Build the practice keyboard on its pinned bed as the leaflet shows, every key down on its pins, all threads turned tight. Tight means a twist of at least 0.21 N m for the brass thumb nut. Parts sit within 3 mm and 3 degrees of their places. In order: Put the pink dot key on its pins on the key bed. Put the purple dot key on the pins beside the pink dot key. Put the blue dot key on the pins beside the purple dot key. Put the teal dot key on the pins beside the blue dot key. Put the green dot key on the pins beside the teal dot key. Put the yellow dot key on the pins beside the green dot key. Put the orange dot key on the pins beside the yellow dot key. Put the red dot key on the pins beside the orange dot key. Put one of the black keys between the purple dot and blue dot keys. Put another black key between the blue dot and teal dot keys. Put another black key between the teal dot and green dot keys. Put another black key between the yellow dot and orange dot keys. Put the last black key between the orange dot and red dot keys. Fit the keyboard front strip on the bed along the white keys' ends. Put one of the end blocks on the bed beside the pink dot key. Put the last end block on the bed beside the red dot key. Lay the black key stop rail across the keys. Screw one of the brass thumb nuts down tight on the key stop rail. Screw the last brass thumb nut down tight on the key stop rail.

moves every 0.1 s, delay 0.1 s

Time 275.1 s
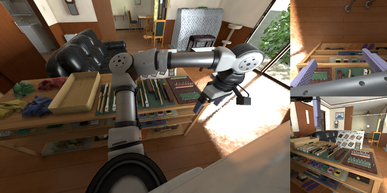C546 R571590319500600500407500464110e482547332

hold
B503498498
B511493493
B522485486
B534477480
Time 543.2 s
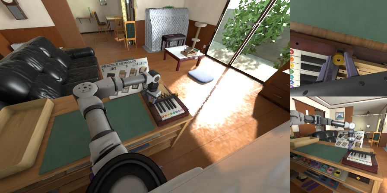C546 R513644375499600499426500568027e442571321

hold
R500500500500500500500
hold
hold
hold
R500500500500500500510
R500500500500500500507
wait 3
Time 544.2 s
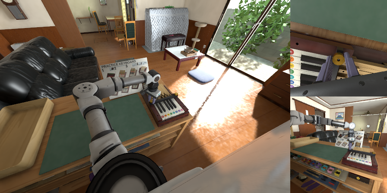C546 R513644375499600499426500568037e442571321

hold
R500500500501492500500
R501500501501471500500
R501499501501452500500
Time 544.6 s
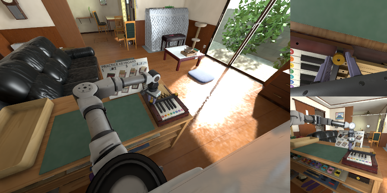C546 R513644375499600500421499561034e441571321

R501500501500444500500
R500500500500443500500
R500500500500442500500
R500499500501442500500
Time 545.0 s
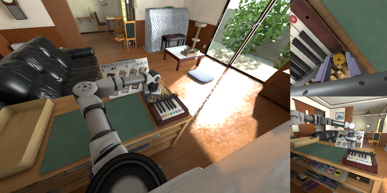C546 R513644375499600500402499479034e442569321

R500499500501442500500
R500500500500443500500
R500500500500443500500
R500500500500442500500
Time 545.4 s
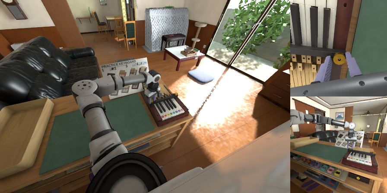C546 R513644375499600500439499421034e442567321

R500500500501442500500e500499500
R500500500501443500500
R500500500500443500500
R500500500500442500500
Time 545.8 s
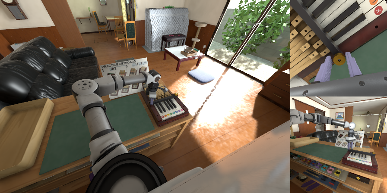C546 R513644375499600500515500401034e443567321

R500500500500442500500
R500500499501443500500
R500500500501443500500
R500500500500442500500
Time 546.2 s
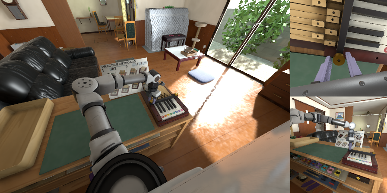C546 R513644375499600500582501442034e443564321

R500500500500442500500
R500500500500442500500
R500500500500443500500
R500500500500443501500
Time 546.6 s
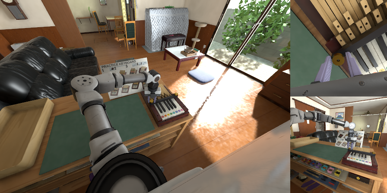C546 R513644375500600500598501520034e444562321

R500499500500443501500
R501499500501442500500
R500500500501442500500
R500500499500451500500
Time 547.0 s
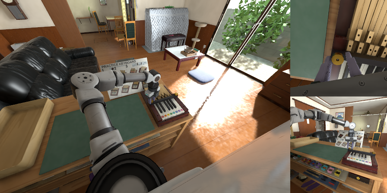C546 R513644375499600500545500589034e445558321

R500500500500471500500
hold
hold
R500500500500501500489
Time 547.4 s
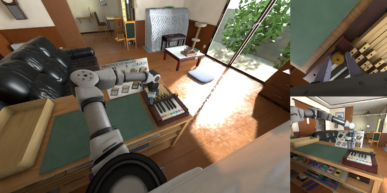C546 R513644375499600500521500598034e446557321

hold
hold
hold
hold
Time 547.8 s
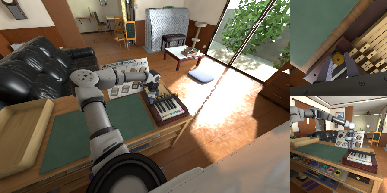C546 R513644375499600499522501598027e446557321

hold
R500500501500500500495
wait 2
R500500501500522500500
R500500501500545500500
R500500501500557500500
R500500502500558500500
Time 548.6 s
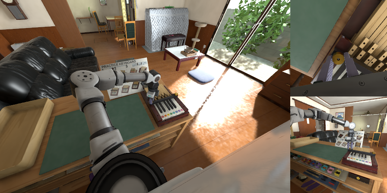C546 R513644375499600500557501582027e445559321

R500500502500558499500
R500500502500558499500
R501500502500558500500
R501500502500558500500
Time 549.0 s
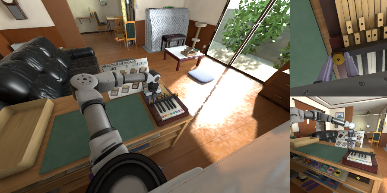C546 R513644375499600499600501507027e444562321

R501500502500558499500
R501500502500559499500
R501500502500559499500
R501500502500558499500
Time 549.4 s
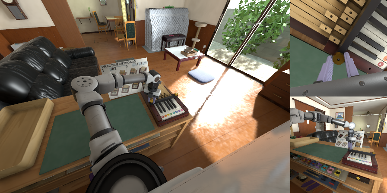C546 R513644375499600499580501440027e443564321

R501500501500558499500
R501500501500558500500
R501500501500558500500
R501500501500558499500
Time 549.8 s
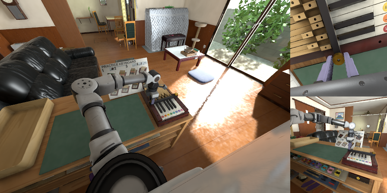C546 R513644375499600500513500401027e443567321

R501500501500558499500
R501500501500558499500
R500500502500558500500
R501500502500558500500
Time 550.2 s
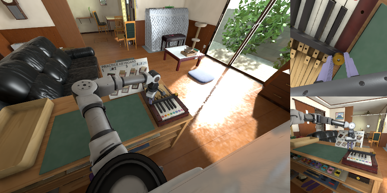C546 R513644375499600500437500422027e442568321

R501500502500558500500
R501500502499558500500
R501500502499558500500
R501500502500558500500
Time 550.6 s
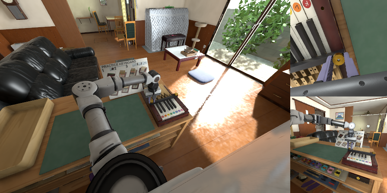C546 R513644375499600499400499502027e442570321

R501500502501558499500
R501500502500554499500
R501500502500535499500
R501500502501515499500
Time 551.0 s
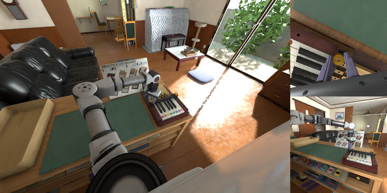C546 R513644375499600499424500565027e442571321

hold
hold
R500500500500500500500
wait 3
R500500500500500500510
R500500500500500500507
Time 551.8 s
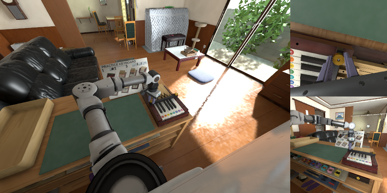C546 R513644375499600499426500567027e441571321

hold
hold
R500500500500498500500
R501500501500482500500
